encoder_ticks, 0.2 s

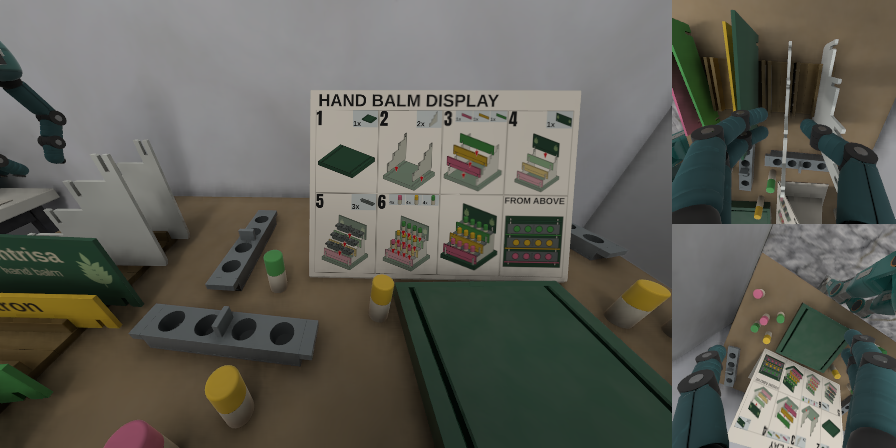R joints 100 120 -72 129 -63 95 91, 268 -400 345, 1 1 -100, -54 84 0, 126, tips 0 -75 146, 12 74 147, -12 74 147. L joints 93 82 -91 87 -76 79 22, 481 416 205, -3 0 -100, 100 0 -3, 36, tips 0 27 146, 12 -26 147, -12 -26 147. Torso joints 480. Base. Head 2 33. Camera 197 2 294, 84 2 -55, 3 -100 0
3185,3408,1224,3517,1326,3129,3078,126,0,-75,146,12,74,147,-12,74,147,3108,2982,1016,3040,1185,2948,2304,36,0,27,146,12,-26,147,-12,-26,147,480,0,0,2048,2066,2426

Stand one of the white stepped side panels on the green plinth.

3185,3407,1224,3517,1326,3129,3078,126,0,-75,146,12,74,147,-12,74,147,3092,2971,1015,3030,1185,2930,2305,27,0,22,146,12,-21,147,-12,-21,147,480,0,0,2048,2066,2426
